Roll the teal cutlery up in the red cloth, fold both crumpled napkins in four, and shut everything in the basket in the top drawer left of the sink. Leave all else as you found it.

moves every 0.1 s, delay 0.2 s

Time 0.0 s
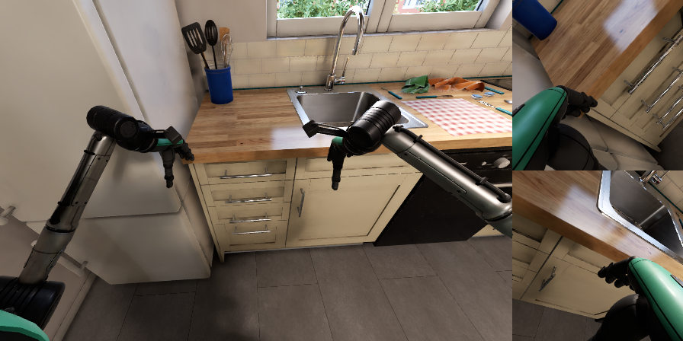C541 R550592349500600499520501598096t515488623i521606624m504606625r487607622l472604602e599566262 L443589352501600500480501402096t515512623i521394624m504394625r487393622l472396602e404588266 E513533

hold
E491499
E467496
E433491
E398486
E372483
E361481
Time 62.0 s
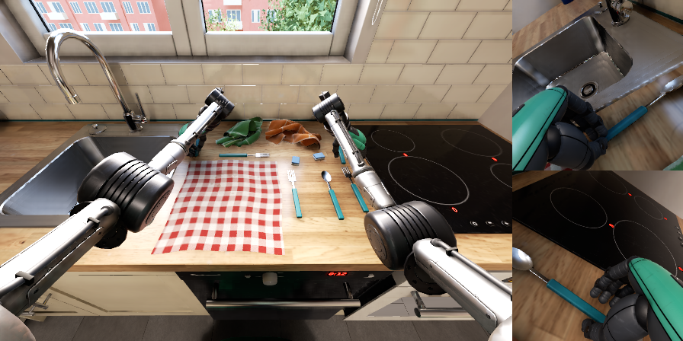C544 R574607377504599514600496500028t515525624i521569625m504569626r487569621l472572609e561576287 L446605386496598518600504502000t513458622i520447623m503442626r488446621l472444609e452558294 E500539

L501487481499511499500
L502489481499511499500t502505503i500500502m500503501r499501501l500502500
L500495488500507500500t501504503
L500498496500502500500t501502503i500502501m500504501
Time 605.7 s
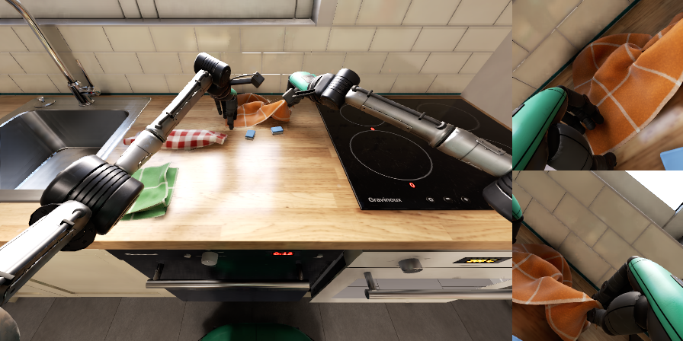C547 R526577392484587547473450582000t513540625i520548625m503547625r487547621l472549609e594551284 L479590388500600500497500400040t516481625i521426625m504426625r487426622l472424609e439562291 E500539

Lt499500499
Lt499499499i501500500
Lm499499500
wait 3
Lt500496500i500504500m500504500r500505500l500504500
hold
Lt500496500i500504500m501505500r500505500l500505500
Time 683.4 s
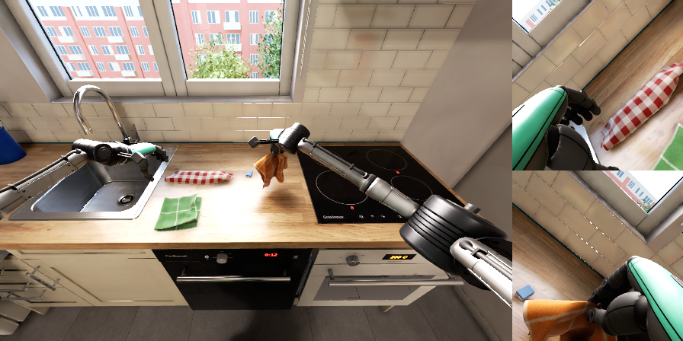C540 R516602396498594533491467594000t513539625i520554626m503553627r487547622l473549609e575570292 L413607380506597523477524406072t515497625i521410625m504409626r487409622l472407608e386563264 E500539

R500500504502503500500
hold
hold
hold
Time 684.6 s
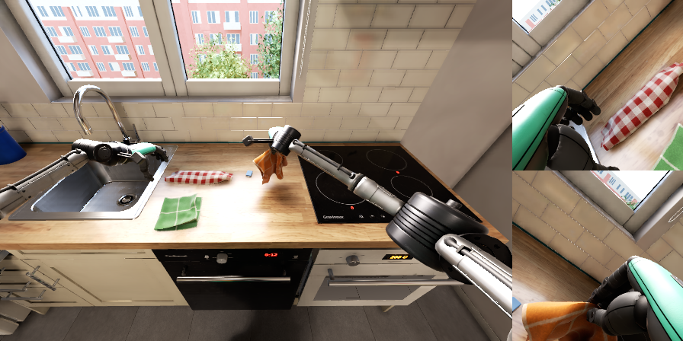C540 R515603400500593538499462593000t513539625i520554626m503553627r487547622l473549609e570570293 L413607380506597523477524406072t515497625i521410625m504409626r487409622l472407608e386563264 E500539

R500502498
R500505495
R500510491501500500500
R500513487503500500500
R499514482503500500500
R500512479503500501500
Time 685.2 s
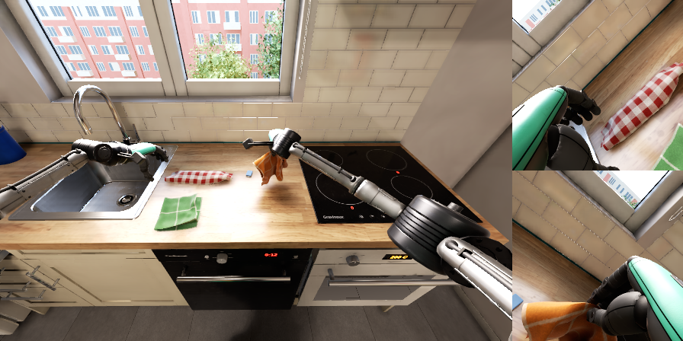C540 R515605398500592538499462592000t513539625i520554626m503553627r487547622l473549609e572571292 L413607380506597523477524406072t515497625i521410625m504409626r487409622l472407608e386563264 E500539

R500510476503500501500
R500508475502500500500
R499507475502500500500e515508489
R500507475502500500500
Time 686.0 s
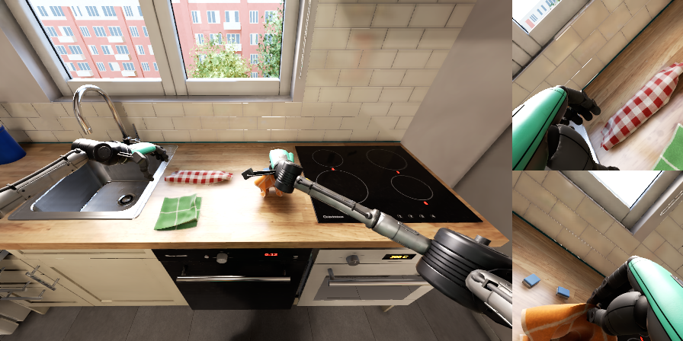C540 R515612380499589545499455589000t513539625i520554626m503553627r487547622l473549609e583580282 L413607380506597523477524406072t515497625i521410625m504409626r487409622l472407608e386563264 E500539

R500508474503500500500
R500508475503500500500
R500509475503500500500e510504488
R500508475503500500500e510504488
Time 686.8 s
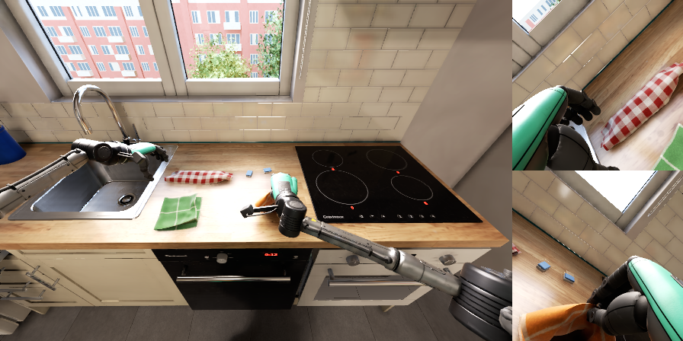C540 R516619360499585553499447585000t513539625i520554626m503553627r487547622l473549609e591587271 L413607380506597523477524406072t515497625i521410625m504409626r487409622l472407608e386563264 E500539

R500514477504500500500
R500514477505500500500
R500514478506500500500e504505487
R500516479506500500500
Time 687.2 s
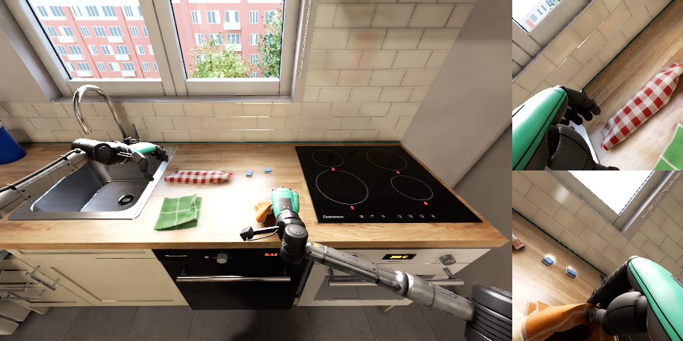C540 R516623350499582558499442582000t513539625i520554626m503553627r487547622l473549609e593590264 L413607380506597523477524406072t515497625i521410625m504409626r487409622l472407608e386563264 E500539

R501517480506500500500
R501519480506500500500
R500519481507500500500
R499519482507500500500
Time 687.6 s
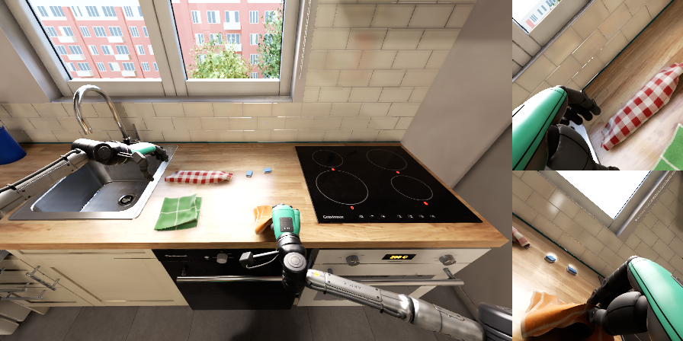C540 R516629342499576565499435576000t513539625i520554626m503553627r487547622l473549609e594593259 L413607380506597523477524406072t515497625i521410625m504409626r487409622l472407608e386563264 E500539

R499518482506500500500
R500516484505500500500
R500512488504500500500
R500509492
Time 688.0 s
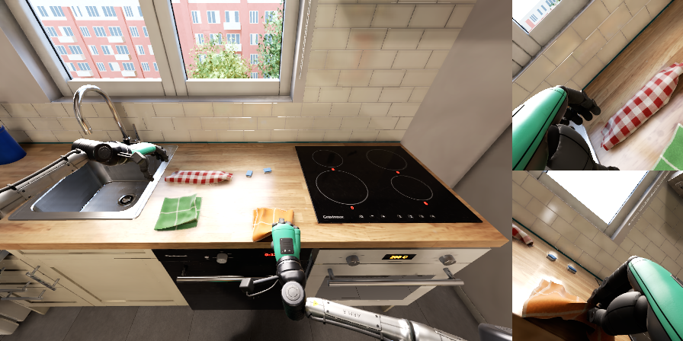C540 R516637335499570571499429570000t513539625i520554627m503553627r487547622l473549609e593596254 L413607380506597523477524406072t515497625i521410625m504409626r487409622l472407608e386563264 E500539

hold
hold
hold
hold
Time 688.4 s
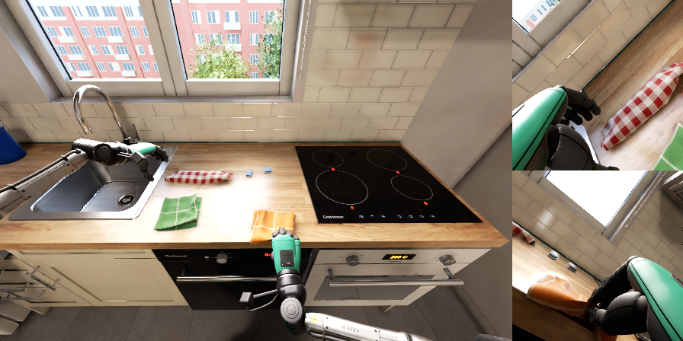C540 R516641331499567574499426567000t513539625i520554627m503553627r487547622l473549609e593597252 L413607380506597523477524406072t515497625i521410625m504409626r487409622l472407608e386563264 E500539

hold
hold
R500500501
hold
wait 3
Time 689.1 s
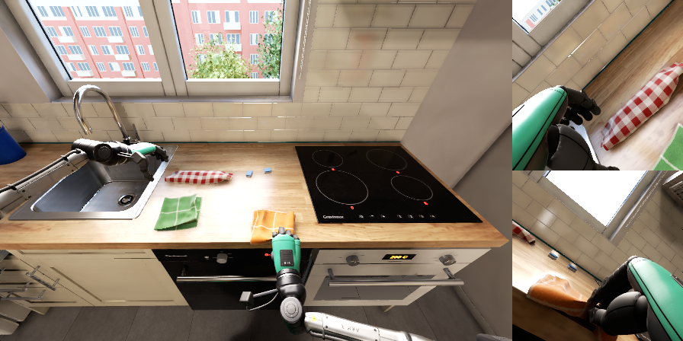C540 R516641331499568574499426568000t513539625i520554627m503553627r487547622l473549609e592597252 L413607380506597523477524406072t515497625i521410625m504409626r487409622l472407608e386563264 E500539

R501500499501500500500
R501501497
R500503495502500500500
R500503494502501500500
R500503494502501500500
R500503494502500500500e499500501
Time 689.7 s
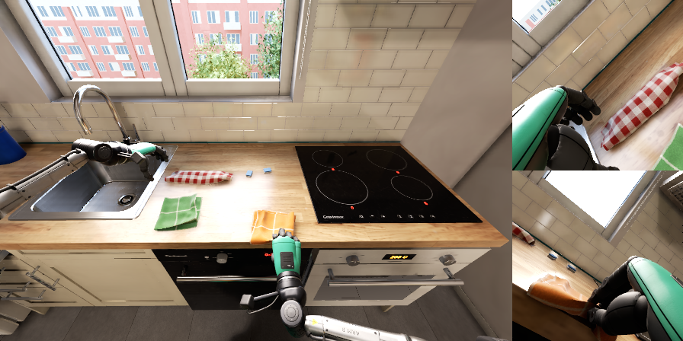C540 R516641330499566575499425566000t513539625i520554627m503553627r487547622l473549609e592597251 L413607380506597523477524406072t515497625i521410625m504409626r487409622l472407608e386563264 E500539

R500503495502500500500
R501502497
hold
hold
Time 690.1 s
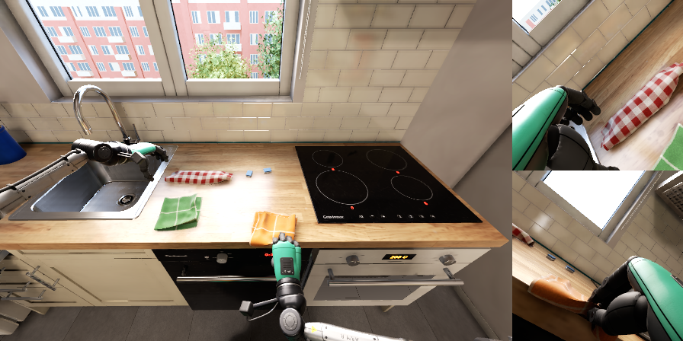C540 R516643328500564577500423564000t513539625i520554627m503553627r487547622l473549609e592598251 L413607380506597523477524406072t515497625i521410625m504409626r487409622l472407608e386563264 E500539

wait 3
Rt504523491i500486495m502493496r500502500l499502500
Rt503508496i501498498m501502498r500511501l498508501
Rt502491499i501511499m501511499r499522502l498519501
Rt501484500i500515499m500514499r500519500l500517500
Rt501481500i500516499m501513499r501512499
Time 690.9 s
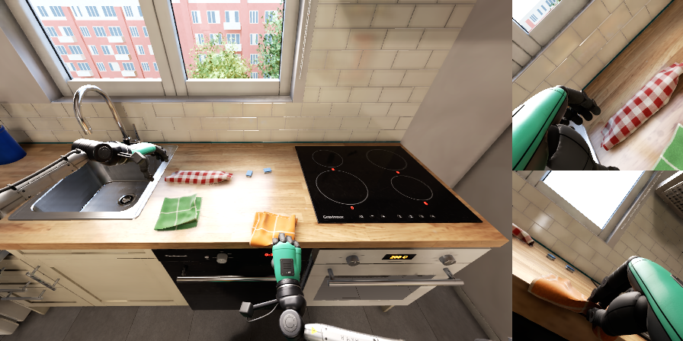C540 R516643328500564577500423564001t514540624i521555626m504556626r487554623l471554610e592598251 L413607380506597523477524406072t515497625i521410625m504409626r487409622l472407608e386563264 E500539

Rt500490500i500508499l501507499
Ri500502500m500503500l501505500
hold
hold
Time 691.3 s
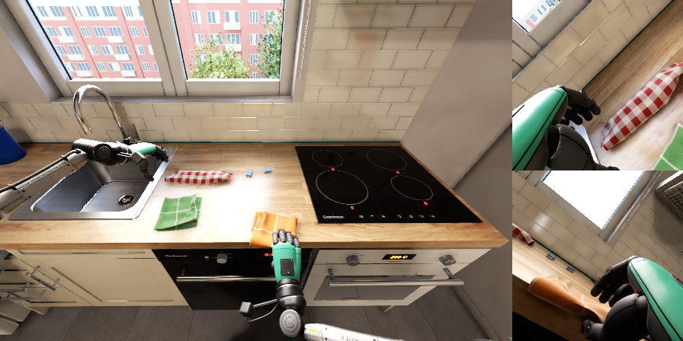C540 R516643328500564577500423564032t515523624i521571625m504570625r488570622l472570609e592598251 L413607380506597523477524406072t515497625i521410625m504409626r487409622l472407608e386563264 E500539

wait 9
R500499498
R500499496
R500499492499500500500
R500498490498500500500
R500496488496499500500
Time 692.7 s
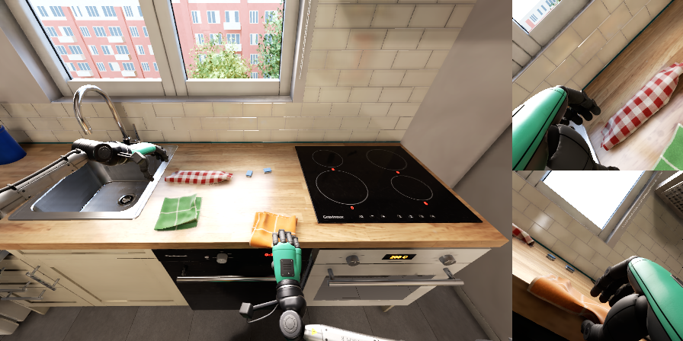C540 R516643327500564577500423564032t515523624i521570625m504570625r488570622l472573610e592598250 L413607380506597523477524406072t515497625i521410625m504409626r487409622l472407608e386563264 E500539

R500494488495499500500
R501490489494500500500
R500485492493500500500
R500480495491500500500
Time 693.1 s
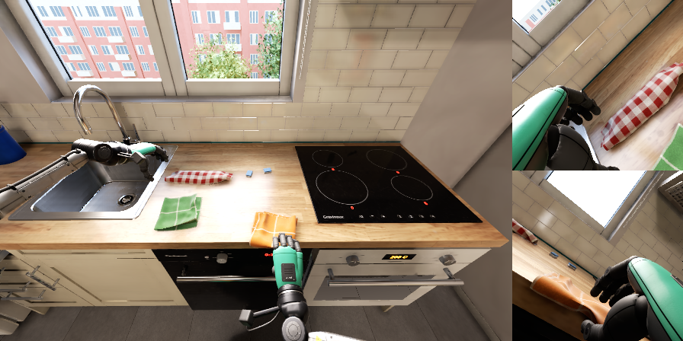C540 R516641323499568573499427568032t515523624i521570625m504570625r488570622l472573610e594597249 L413607380506597523477524406072t515497625i521410625m504409626r487409622l472407608e386563264 E500539

R499476499489500500500
R499472504488501500500e507492509
R498469507487500500500
R498469508486500500500
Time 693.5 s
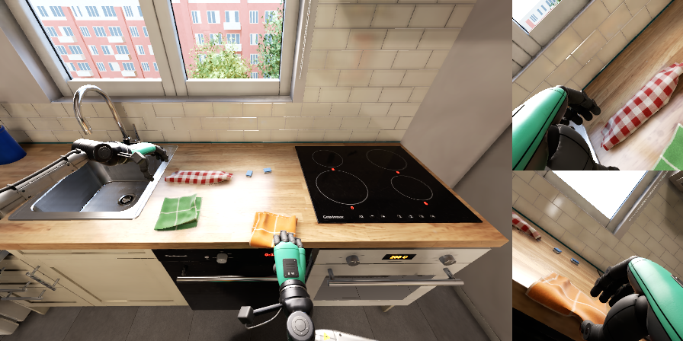C540 R516634320499576565499435576032t515523624i521570625m504570625r488570622l472573610e598595248 L413607380506597523477524406072t515497625i521410625m504409626r487409622l472407608e386563264 E500539

R498471507487500500500
R498478505491500500500
R499485503494500500500
R500492502
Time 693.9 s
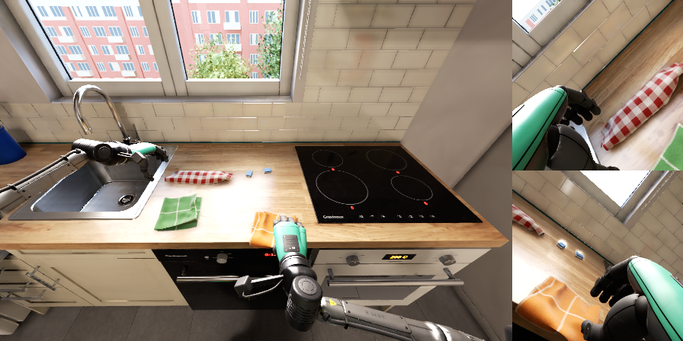C540 R515623322499587549499451587032t515523624i521570625m504570625r488570622l472573610e599592253 L413607380506597523477524406072t515497625i521410625m504409626r487409622l472407608e386563264 E500539

R500497501499500500500
hold
hold
R501499502499500500500t500494500i500506500m500506500r500506499l500506500 L506501500i500501500r500502500l500502501
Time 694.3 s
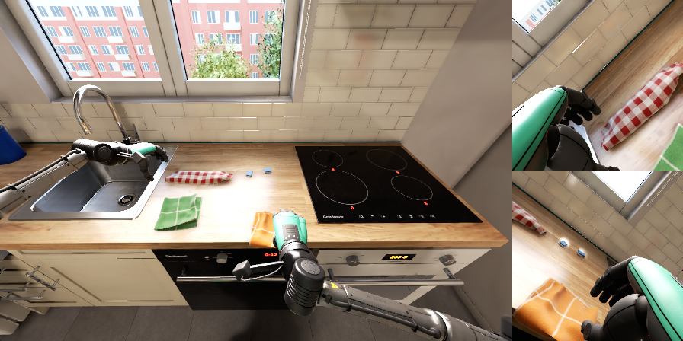C540 R515619323499590544499456590032t515523624i521570625m504570625r488570622l472573610e598592255 L413607380506597523477524406072t515497625i521410625m504409626r487409622l472407608e386563264 E500539

R502499506t500489500i500512500m500512500r500511500l500510500 L513502500499499500500t500494500i500504500m500502499
R503498512498499500500t500484500i500516500m500516500r500513500l500516499 L525504499499498500500t500499500i500502500m500502500
R504497516497499500500t500487500i500513500m500513500r500514500l500513499 L534505499498497501500t500495500i500503500m500502500
R506496519496499500500e502492512 L542507499498497501500t500501500i500499500
R506496521496499500500e502491512 L545507500498497501500
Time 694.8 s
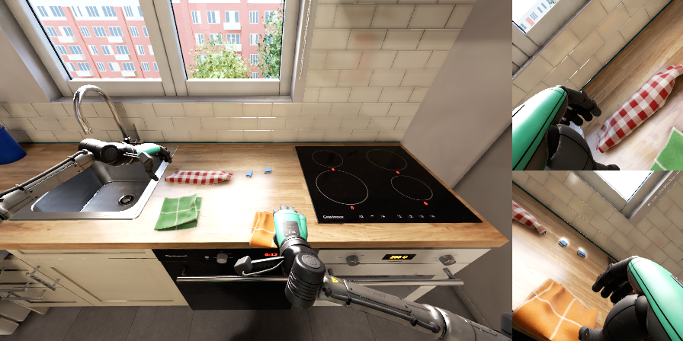C540 R515619325499590543499457590048t515516624i521579625m504579625r488578622l472581610e598591256 L416608380506597523478523405068t515494625i521412625m504411625r487410622l472409609e388564265 E500539

R507496522496499500500r500501500 L546508500498497500500
R506495522496499500500 L546507500497496500500
R506496521496499500500 L546508499497496501500
R506495522496499500500 L546507499498497501500
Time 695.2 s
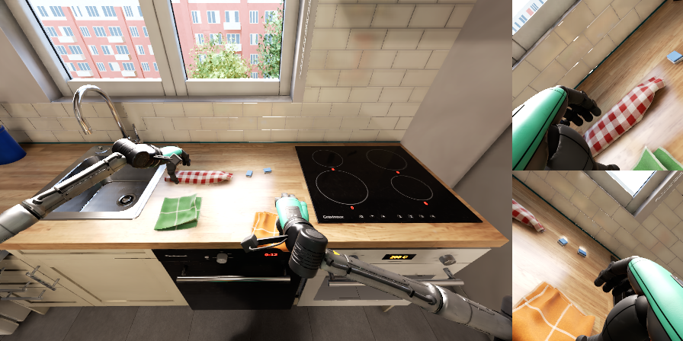C540 R518617334499593538498462593068t515505624i521589625m504589625r488589622l472591609e599588261 L435611380504598520482520404068t515494625i521412625m504412625r487410622l472409609e393568270 E500539

R506495522496499500500 L546507499498497501500
R506496522496500499500 L545507499498497501500
R506497525496500499500 L540507499498497501500e524505515
R507498529495499500500 L532506500498497500500
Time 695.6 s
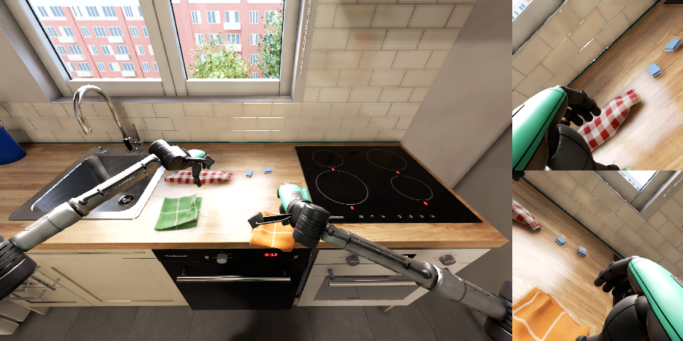C540 R520616342498595532496468595068t515505624i521589625m504589625r488589622l472591609e598586265 L454614380503599516487517402068t515495625i521412625m504412625r487410622l472409609e403573276 E500539

R507499535495498500500 L521503500
R508501540495499500500e491490520 L511502500
R508502544495499499500 L504500500
R508502545495499500500
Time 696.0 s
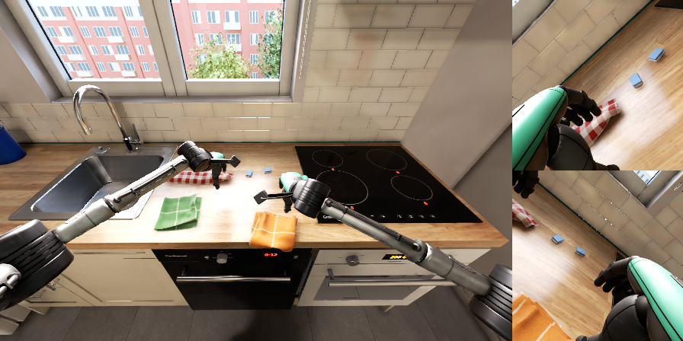C540 R523615354499597525495475597068t515505624i521589625m504589625r488589622l472591609e595583270 L467617380502599514491514401068t515495625i521412625m504412625r487410622l472409609e411575281 E500539

R507502543495498500500
R507502539496499500500
R506501529497499500500
R504501519
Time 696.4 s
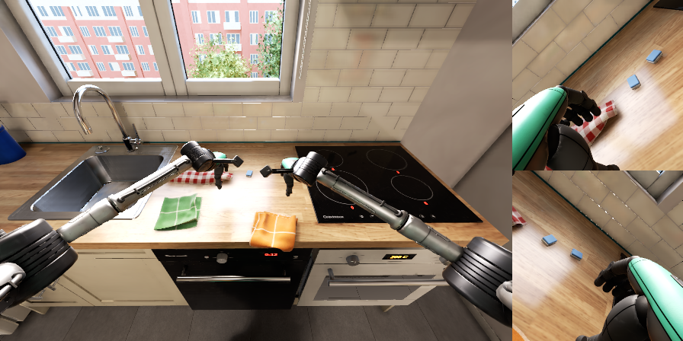C540 R526616371499599517493483598068t515505624i521589625m504589625r488589622l472591609e589579279 L469617380502599514491514401068t515495625i521412625m504412625r487410622l472409609e412575282 E500539

R502500509
R501500503500500500500
hold
hold
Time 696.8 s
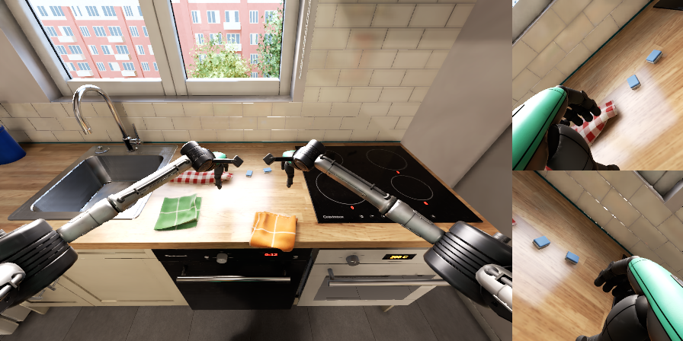C540 R527617380499599514492486599068t515505624i521589625m504589625r488589622l472591609e585577283 L469617380502599514490514401068t515495625i521412625m504412625r487410622l472409609e412575282 E500539

hold
B502506500
B506517500
B511530500
B515541500
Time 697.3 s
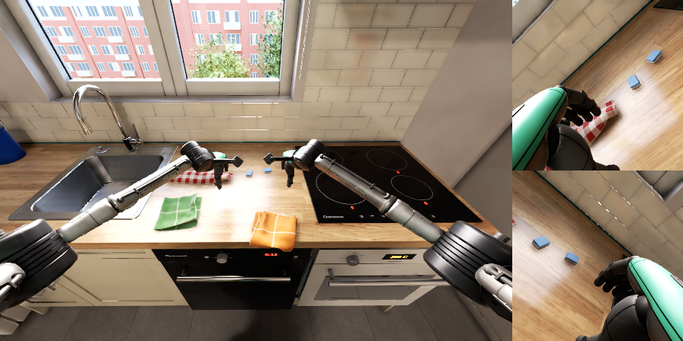C540 R527617380498599514492486599068t515505624i521589625m504589625r488589622l472591609e584577284 L468617380501599514490514401068t515495625i521412625m504412625r487410622l472409609e411575282 E500539

R492500502 B519550499
B522557499
B523561499
B523563500
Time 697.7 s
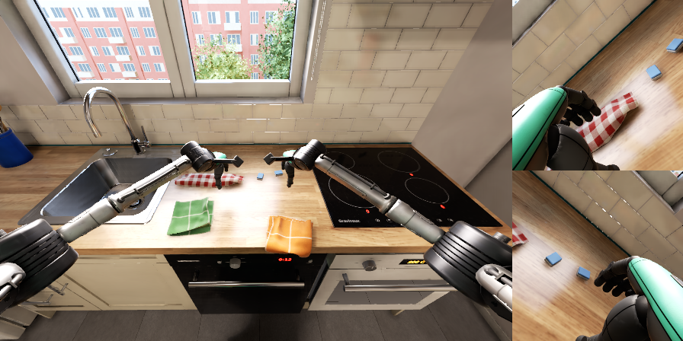C540 R527617380498599514492486599068t515505624i521589625m504589625r488589622l472591609e584577284 L468617380501599514490514401068t515495625i521412625m504412625r487410622l472409609e411575282 E500539

B523562500
B522559500
B519553499
B516544499
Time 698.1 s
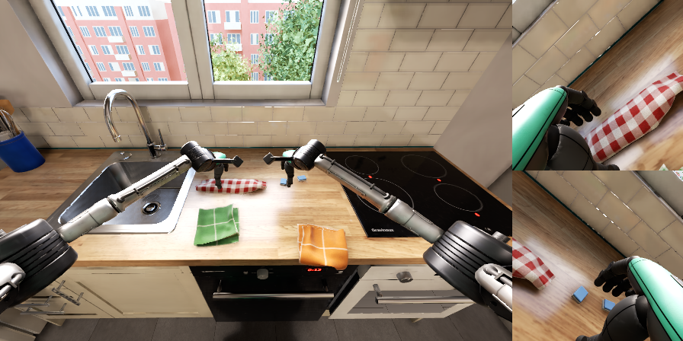C540 R527617380499599514492486599068t515505624i521589625m504589625r488589622l472591609e585577284 L468617380502599514490514401068t515495625i521412625m504412625r487410622l472409609e412575282 E500539

B512532500
B508520500
hold
hold
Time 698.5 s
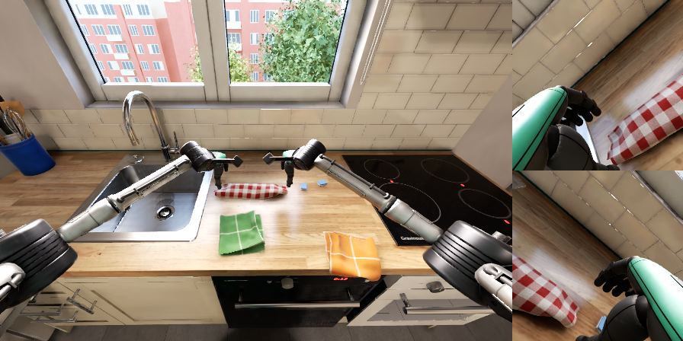C540 R528617380499599514492486599068t515505624i521589625m504589625r488589622l472591609e587577283 L469617380502599514491514401068t515495625i521412625m504412625r487410622l472409609e414575281 E500539

hold
hold
hold
hold
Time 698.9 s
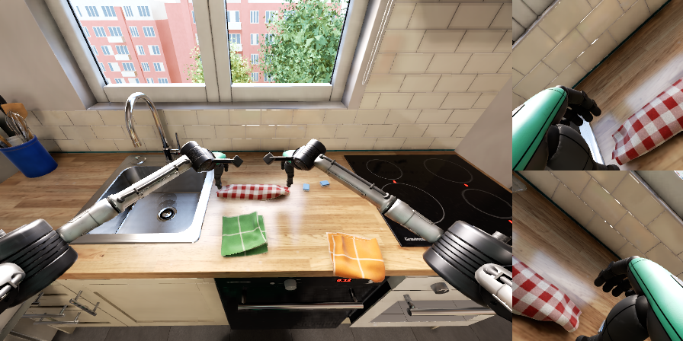C540 R527617380498599514492486599068t515505624i521589625m504589625r488589622l472591609e584577284 L468617380502599514490514401068t515495625i521412625m504412625r487410622l472409609e411575282 E500539

hold
hold
hold
hold
